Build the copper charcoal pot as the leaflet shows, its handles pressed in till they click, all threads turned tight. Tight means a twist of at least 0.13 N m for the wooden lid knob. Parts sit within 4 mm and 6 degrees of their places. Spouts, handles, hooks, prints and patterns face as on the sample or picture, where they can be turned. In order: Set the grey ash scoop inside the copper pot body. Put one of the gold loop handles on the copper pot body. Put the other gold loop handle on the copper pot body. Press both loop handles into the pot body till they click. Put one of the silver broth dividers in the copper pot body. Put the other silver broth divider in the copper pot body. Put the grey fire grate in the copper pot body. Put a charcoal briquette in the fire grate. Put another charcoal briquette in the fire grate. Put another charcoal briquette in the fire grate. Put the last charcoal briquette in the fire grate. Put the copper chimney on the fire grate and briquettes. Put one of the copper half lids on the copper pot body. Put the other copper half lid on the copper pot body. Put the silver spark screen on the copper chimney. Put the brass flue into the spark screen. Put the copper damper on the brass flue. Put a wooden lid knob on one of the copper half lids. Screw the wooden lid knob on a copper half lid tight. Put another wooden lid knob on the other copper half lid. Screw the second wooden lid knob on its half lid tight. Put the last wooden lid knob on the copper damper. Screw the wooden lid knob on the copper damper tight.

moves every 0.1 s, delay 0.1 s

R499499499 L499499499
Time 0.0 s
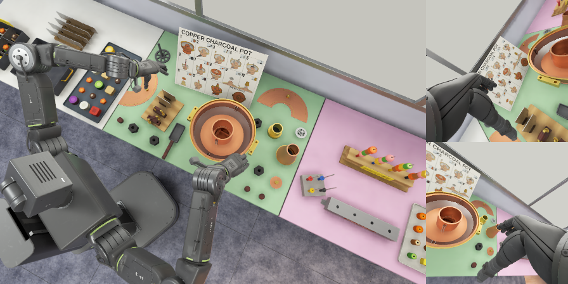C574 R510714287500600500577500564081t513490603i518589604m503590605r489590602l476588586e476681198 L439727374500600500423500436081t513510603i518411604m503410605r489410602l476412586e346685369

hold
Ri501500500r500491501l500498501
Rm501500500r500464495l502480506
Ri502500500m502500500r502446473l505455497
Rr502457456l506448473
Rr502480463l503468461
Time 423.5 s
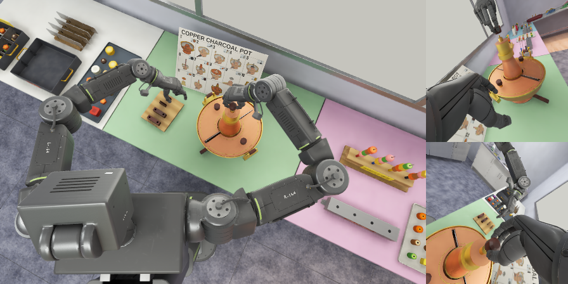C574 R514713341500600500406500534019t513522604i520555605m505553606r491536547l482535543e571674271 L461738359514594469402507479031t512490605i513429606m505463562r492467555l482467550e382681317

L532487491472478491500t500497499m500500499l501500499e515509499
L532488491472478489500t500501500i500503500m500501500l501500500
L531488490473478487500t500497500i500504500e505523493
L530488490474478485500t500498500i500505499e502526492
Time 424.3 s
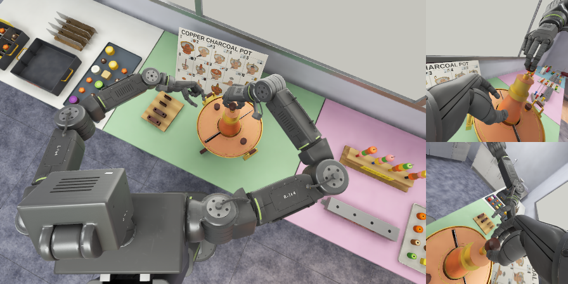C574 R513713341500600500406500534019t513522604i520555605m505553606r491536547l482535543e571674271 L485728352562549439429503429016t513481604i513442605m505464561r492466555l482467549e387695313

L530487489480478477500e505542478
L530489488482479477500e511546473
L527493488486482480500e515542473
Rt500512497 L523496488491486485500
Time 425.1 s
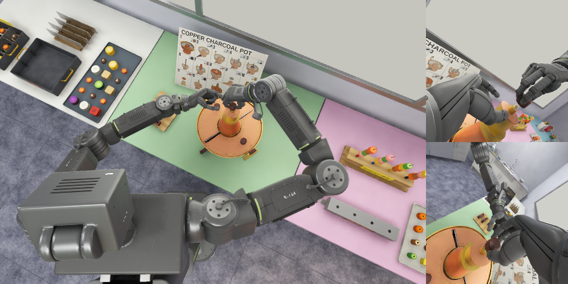C574 R514713341500600500406500534019t512522604i520554605m505553606r491536547l482535543e571674271 L502723347590506457457500410018t513482604i513439605m505463562r492466556l482467550e392713302

hold
L499499498
hold
L499499497
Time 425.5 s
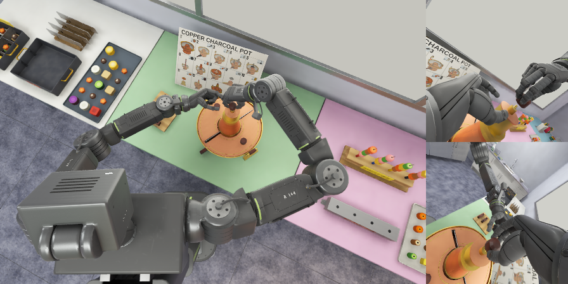C574 R513713341500600500406500534019t512522604i520554605m505553606r491536547l482535543e571674271 L502723347590506457457500410018t513482604i513439605m505463562r492466556l482467550e392713302

hold
hold
hold
L506499495
L513499492500499499500
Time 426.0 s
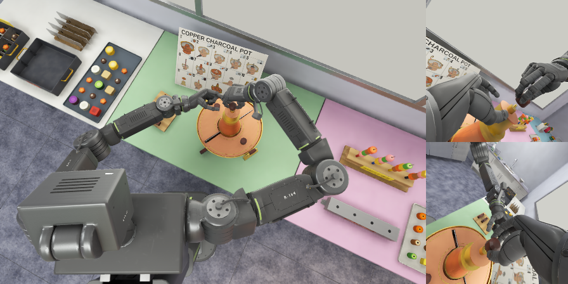C574 R514713341500600500406500534019t512522604i520554605m505553606r491536547l482535543e571674271 L502723347590506457457500410018t513482604i513439605m505463562r492466556l482467550e392714302

L520500489
L521500488
L519502489
L516503490
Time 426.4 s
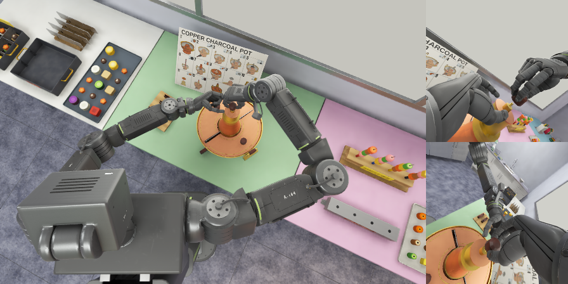C574 R514713341500600500406500534019t512522604i520554605m505553606r491536547l482535543e571674271 L507723345591505458458500409018t513482604i513439605m505463562r492466556l482467550e396714301

L509506494
L503508497
L499510499
L498511499
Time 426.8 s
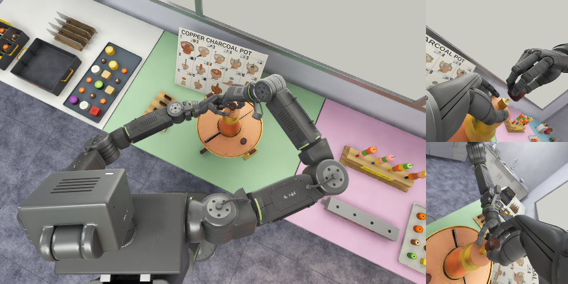C574 R514713341500600500406500534019t512522604i520554605m505553606r491536547l482535543e571674271 L511725343591505458458500409018t514482604i513439605m505463562r492466556l482467550e400716299

Lt497501500
hold
L499508500t495497500i497502500r500500499l500500499
Lt496495499i498505499m500500497r500500498l500500498
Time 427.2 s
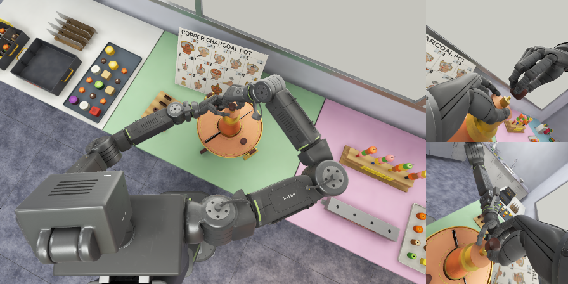C574 R513713341500600500406500534019t512522604i520554605m505553606r491536547l482535543e571674271 L511726342591504458458501409018t518481604i516439605m505463562r492466556l482467550e401717298

Rt502512497m500495497 Lr500500497
L499507499499500502500i497505499l500500498
Lm500500497r500500498l500500498
hold
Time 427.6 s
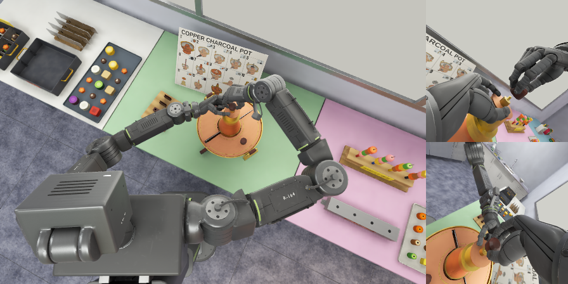C574 R513713341500600500406500534019t513522604i520554605m505553605r491536547l482535543e571674271 L511726342591504458458501409015t518479604i517439605m505463559r492466553l482467548e401717298

Lm500500497r500500498l500500498
R501501499
R503503499
R503506500500501500500
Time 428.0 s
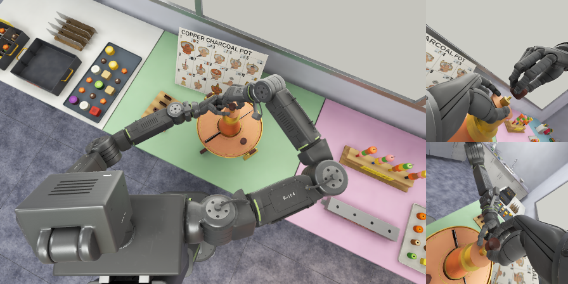C574 R513713341500600500406500534019t513522604i520554605m505553605r491536547l482535543e571674271 L511726342591504458458501409015t518478604i517439605m505463556r492466551l482467546e401717298

R502507500 Lr500499499l500499499
R501508500
R500508500
R500507500
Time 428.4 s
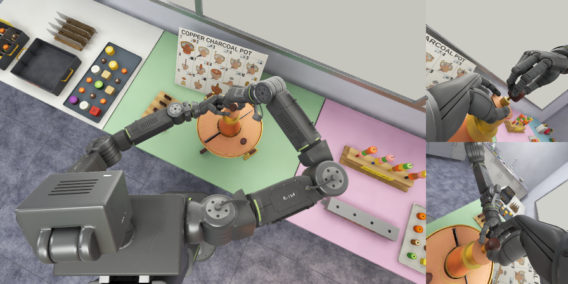C574 R514715341500600500406500535019t513522604i520554605m505553605r491536547l482535543e571675270 L511726342591504458458501409015t518478604i517439605m505463556r492466550l482466545e401717298

hold
hold
hold
hold
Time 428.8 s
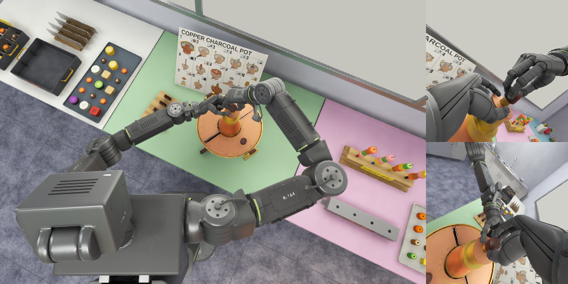C574 R514717341500600500406500535019t512522604i520555605m505554605r491536547l482535543e571675270 L511726342591504458458501409014t518478604i517439605m505463556r492466550l482466545e401717298

R500500499500519500500
R500500499500538500500
R500500499500554500500
R500500498501559500500
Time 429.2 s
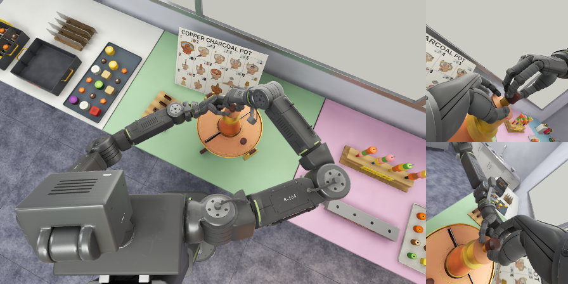C574 R514717341501600499417501556019t512522604i520555605m505554605r491536547l482535543e572674268 L511726342591504458458501409014t518478604i517439605m505463556r492466550l482466545e401717298

R499500499501560501500
R499500499501561501500
R499500500501561501500i498491498m501494499
R500499500501559500500
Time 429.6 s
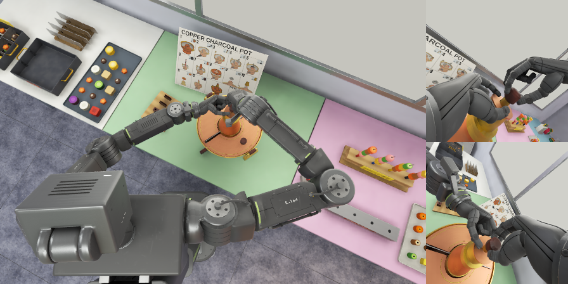C574 R514717341500600499479501598019t512523604i520555605m505554605r491536547l482535543e573673265 L511726342591504458458501409014t518478604i517439605m505463556r492466550l482466545e401717298

R499499500502543500500
hold
hold
hold
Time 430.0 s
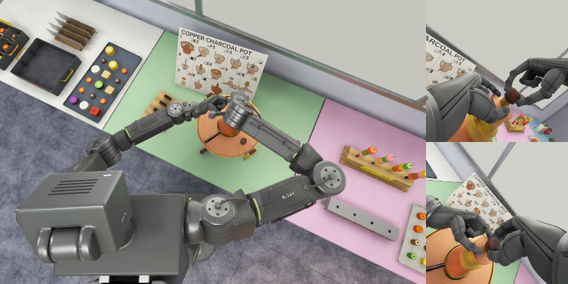C574 R514717341500600501516499599019t512522604i520554605m506554606r491536547l482535543e571677270 L511726342591504458458501409014t518478604i517440605m505463556r492466550l482466545e401717298

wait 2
Rt502506499i499496499m500497499
R500499500499499500500t500501500i500500501m500499500
R499498500t500499500i500501500m500501500
R499498500500495500500t500499500i500501500m500502500
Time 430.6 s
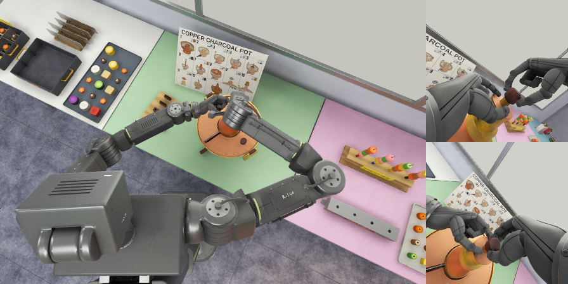C574 R514717341500600500515500599021t511521604i520555606m506554606r491536547l482535543e570677271 L511726342591504458458501409014t518478604i517440605m505463556r492466550l482466545e401717298

R499498499500476500500t500498500i500502500m500502500
R499499499500454500500t500498500i500503500m500503500
R500499499500437500500t501496500i500505500m500506500r500498502l500500501
R500499500500431501500t501498500m500506499r500499503l500498505
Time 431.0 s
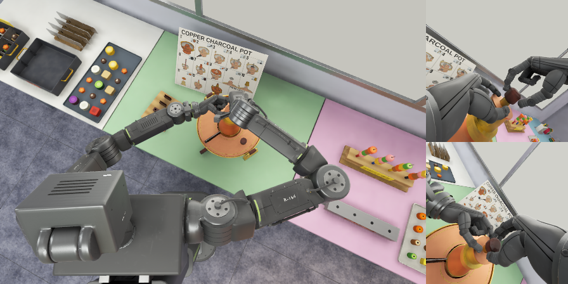C574 R514717341501600499485501599027t511519604i520558606m506558606r491536547l482535543e572675267 L511726342591504458458501409014t518478604i517439605m505463556r492466550l482466545e401717298

R501498501501429501500m499503499r500499506l500499503e500494502
R500498502501428502500r500499505
R499498502501428502500m500499500r500500503l501499502
R499498501501431502500m500499500r500500502l501499503
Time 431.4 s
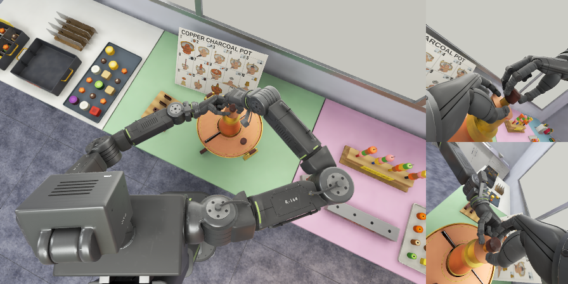C574 R514717341501600499419502558032t512517604i520561606m505562605r491534553l481534546e573672266 L511726342591504458458501409014t518477604i517439605m505463556r492466550l482466545e401717298

R498498501501450502500
R499499500501471501500
Rr500499501l500500501
hold
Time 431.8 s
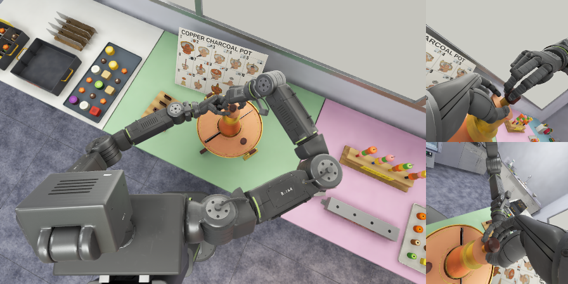C574 R514717341500600500400500508032t512517604i520561606m505561605r491534555l482533549e569677275 L511726342591504458458501409014t518478604i517440605m505463556r492466550l482466545e401717298

hold
hold
R499500500
hold
R499501501
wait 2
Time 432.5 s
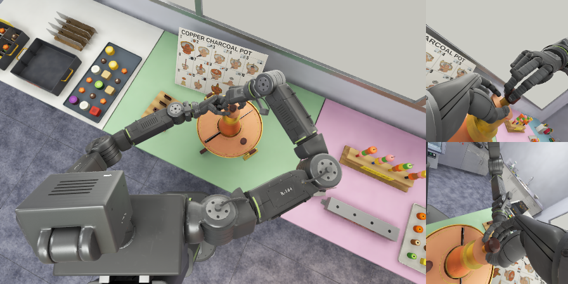C574 R514717341500600500400500507032t512517604i520561606m505561605r491533556l482532550e568677276 L511726342591504458458501409014t518477604i517440605m505463556r492466550l482466545e401717298

R500500500
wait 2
R499500500500501500500t500505500i500493499m500495500
R499499500
R499499500500502500500i500494500m500495500
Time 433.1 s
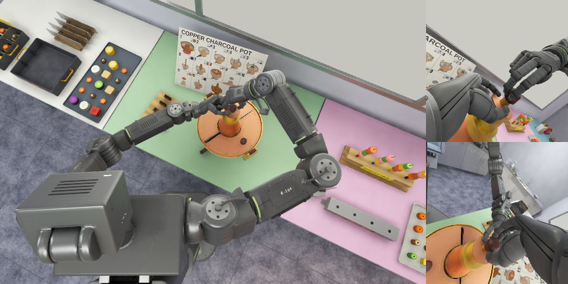C574 R514717342500600500400500508027t512519604i520558605m505559605r491533556l482532550e568677276 L511726342591504458458501409014t518477604i517440605m505463556r492466550l482466545e401717298

Rt500499500i501500500m500495500
R500500500500502500500i500501500m500495500
R500501500500505500500m500495500
R500502500500524500500t501504499i499497499m500499499
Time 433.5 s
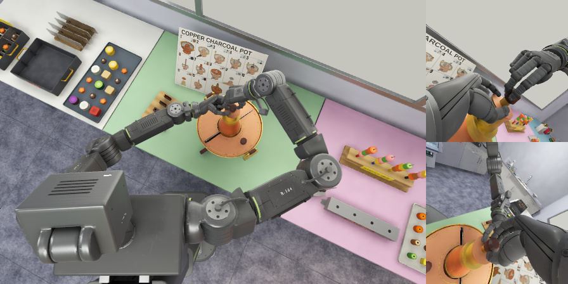C574 R514717342500600500401500510024t512519604i520557605m505554606r491533556l482532550e569677275 L511726342591504458458501409014t518477604i517440605m505463556r492466550l482466545e401717298

R500501500500545500500t501508498i499495499m500498498r500501498l501501499
R500501499500561500500t501509498i499495499m500497498r500500497l501500498
R499499498500568500500t501509499i500495499
R499499498501570501500t501509499i499494499m500496499r500500498l501500498
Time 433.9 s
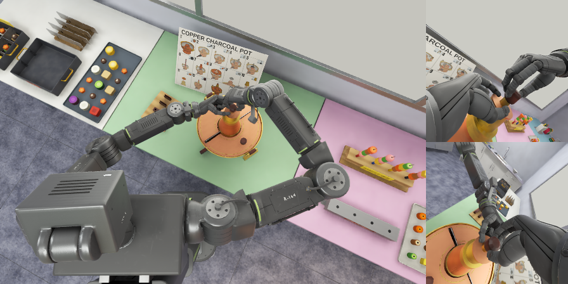C574 R515717342502600499422502563020t512522604i520556605m505553605r491534553l482533548e572673267 L511726342591504458458501409014t518477604i516440605m505463556r492466550l482466545e401717298

R498499499501571501500t502510498i499493498m500495498r500500498l501500498
R498499500502571501500t503511497i499492498m500494498r500500498
R498499501502568501500r500500498l500500498
R498498501503550501500i499493498r500500498l500500498
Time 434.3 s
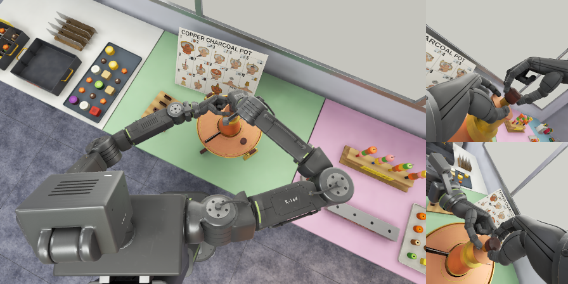C574 R515718341501600498480502598019t511523604i520555605m505553605r491534551l483533546e573672265 L511726342591504458458501409013t518477604i517440605m505463556r492466550l482466545e401717298

R498498501502529500500r500500498
hold
Rt504513497r500501498l500501499
hold
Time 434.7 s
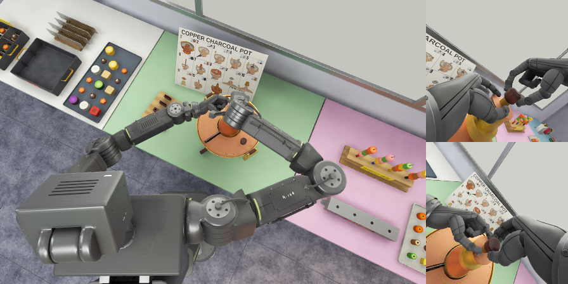C574 R515717341500600500515500599019t511522604i520554605m505552605r492534549l482533544e571676271 L511726342591504458458501409013t518477603i517440605m505463556r492466550l482466545e401717298

hold
R498499501500499500500t502506498i500497499m500498499
R498498501t500500499i500499500m500499500r500499501l500499500
R498498500500498500500t500499500i500501500m500501500
R498498499500495500500t500499500i500502500m500502500
R498499499500479500500t501499500i500503500m500503500
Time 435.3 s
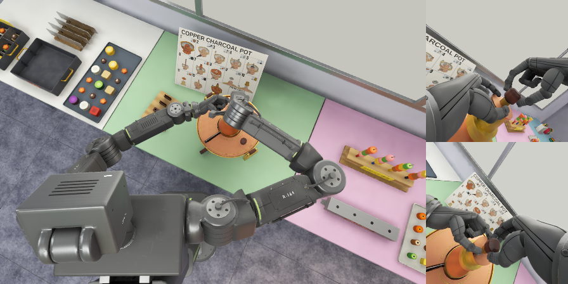C574 R514717342500600500514500599022t510519604i520554605m505553605r492533549l482533544e570676271 L511726342591504458458501409013t518477603i517440605m505463556r492466550l482466545e401717298

R499499499500461500500t501498500i500504500m500503500
R500499499500447500500t501497500i500504500m500504500
R501499500501442500500t500498500
R500499501501440501500t500499500m500501500
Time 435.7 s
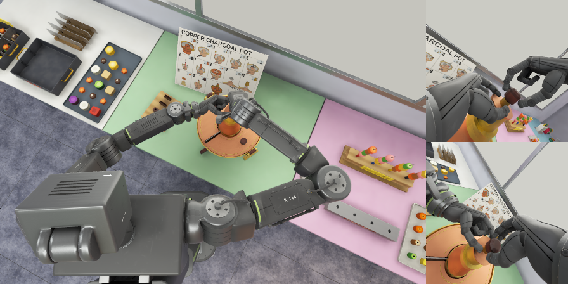C574 R514717341501600499472501596029t511517604i520559605m505558605r492533549l482533544e573672265 L511726342591504458458501409013t518477603i516440605m505463556r492466550l482466545e401717298

R500499501501440501500t501501500m500502500r500500502l501500501
R499499501501439501500i500501500m500502500l500501503e495504516
R499499501501439501500r500501504l500500503
R499499501500439501500l500499503
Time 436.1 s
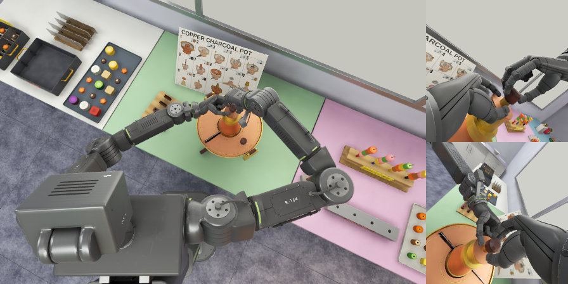C574 R514717341501600500418501557031t512517604i520560605m505560605r492533551l482533546e572673268 L511726342591504458458501409013t518477603i516440605m505463556r492466550l482466545e401717298

R499499500500442501500r500500502l501499502
R499499500500457501500r500500502e486508530
Rl500500501 Lt495499500
Rr500500502l500500501 Li497503499
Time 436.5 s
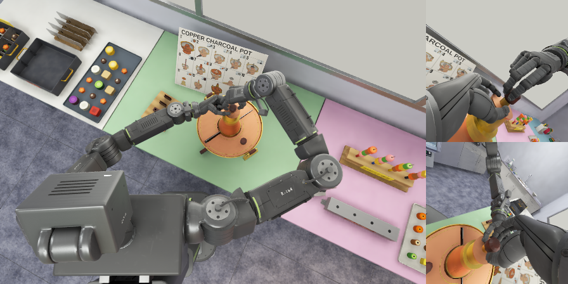C574 R514717342500600500400500501031t512518604i520561605m505561605r492534554l482532548e568676278 L511726342591504458458501409013t518477604i517440605m505463556r492466550l482466545e401717298

Lt495499500
Rl500500501 Lm500500501l501500501
hold
Rt501504500i500496500m500495500l500501501 Lt495499500i497504499
Lm500500499
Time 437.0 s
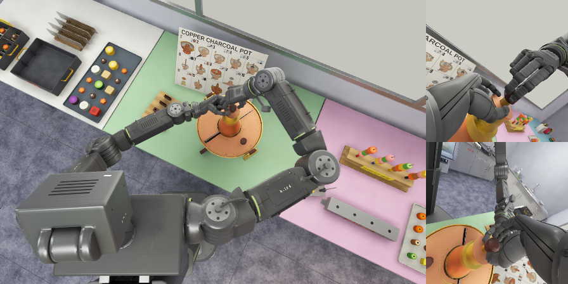C574 R514717341500600500400500497031t512518604i520561605m505561605r492534555l482532549e567676278 L511726342591504458458501409013t518477604i517440605m505463557r492466550l482466546e401717298

R499500499500501500500i500496500m500495500e501497499 Lt495498500l500500499
R499500499500502500500t500503500i500496500m500495500e501494500
R500500500t500498500i500496500m500495500
R500501500500502500500t500499500i500500501m500499500 Lt495500500i497503500
